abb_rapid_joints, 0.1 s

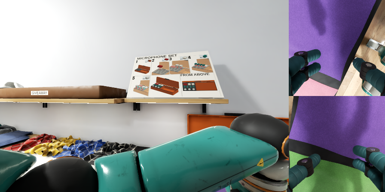R joints 39 39 -17 90 47 -104 4, 486 -303 52, 5 3 -100, 93 37 6, 50, tips 0 -34 145, 12 32 146, -12 32 146. L joints 61 -5 -46 71 -146 102 -95, 419 -126 54, 9 -2 -100, -94 -34 -8, 50, tips 0 34 145, 12 -33 147, -12 -33 147. Torso joints 483. Base. Head 15 0. Camera 193 21 352, 97 26 0, 26 -97 0
T_ROB_R: MoveAbsJ [38.8,39.1,-17.0,89.8,47.0,-103.5,3.7], vmax, fine, tool0;
T_ROB_R: g_MoveTo 49.6;
T_ROB_R: Set_thumb [0.0,-34.3,145.2];
T_ROB_R: Set_index [11.5,32.4,146.4];
T_ROB_R: Set_middle [-11.5,32.4,146.4];
T_ROB_L: MoveAbsJ [61.5,-4.7,-46.3,71.2,-146.4,101.7,-94.7], vmax, fine, tool0;
T_ROB_L: g_MoveTo 49.6;
T_ROB_L: Set_thumb [0.0,33.8,145.4];
T_ROB_L: Set_index [11.5,-32.7,146.7];
T_ROB_L: Set_middle [-11.5,-33.1,146.5];
Set_torso [483.0];
Set_base [0.0,0.0,0.0];
Set_head [15.0,0.0];

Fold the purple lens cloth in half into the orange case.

T_ROB_R: MoveAbsJ [38.7,39.2,-16.9,90.0,47.1,-103.5,3.7], vmax, fine, tool0;
T_ROB_R: g_MoveTo 49.5;
T_ROB_R: Set_thumb [0.0,-33.7,145.4];
T_ROB_R: Set_index [11.5,32.8,146.4];
T_ROB_R: Set_middle [-11.5,32.8,146.4];
T_ROB_L: MoveAbsJ [61.5,-4.8,-46.3,71.2,-146.5,101.7,-94.7], vmax, fine, tool0;
T_ROB_L: g_MoveTo 49.9;
T_ROB_L: Set_thumb [0.0,33.9,145.5];
T_ROB_L: Set_middle [-11.5,-33.3,146.5];
Set_base [17.4,24.9,-2.6];
Set_head [15.1,0.1];
